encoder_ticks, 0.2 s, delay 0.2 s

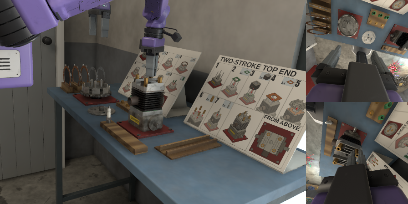R joints 119 23 58 86 -35 -89 -43, 543 -97 195, 0 0 -100, 86 50 0, 12. L joints 155 28 30 100 -11 -87 58, 488 203 304, 0 0 -100, 0 -100 0, 94. Torso joints 782. Base. Camera -61 -867 371, 61 75 -28, 79 -61 8
3403,2311,2713,3028,1649,1038,1563,12,3814,2362,2394,3187,1918,1057,2713,94,782,0,0,2048

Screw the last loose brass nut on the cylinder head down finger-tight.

3506,2237,2561,3031,1756,1151,2179,0,3814,2362,2394,3188,1916,1059,2713,94,783,0,0,2048
